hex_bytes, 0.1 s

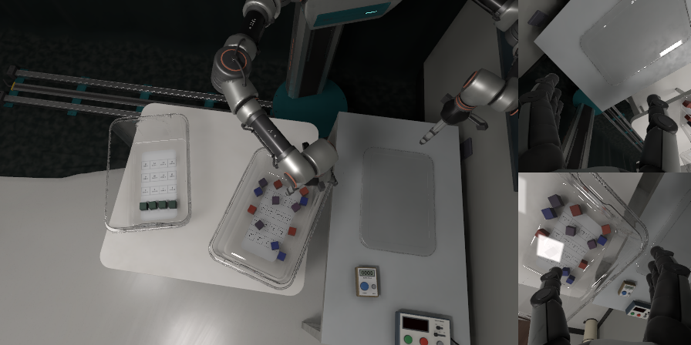R 165 1061 341, 4 100 0, 94 -3 34, 126, tips 0 -75 145, 23 74 147, 0 74 147, -23 74 146. L 588 1022 528, -1 100 1, -75 0 -66, 126, tips 0 76 145, 23 -74 147, 0 -74 147, -23 -74 147. Base. Camera 2010, 0 94 34, 100 0 0

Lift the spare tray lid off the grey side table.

8168A980680180671A00080080080080080080080080080080080080085D7C781B80C80378B000800800800800800800800800800800800800800800800
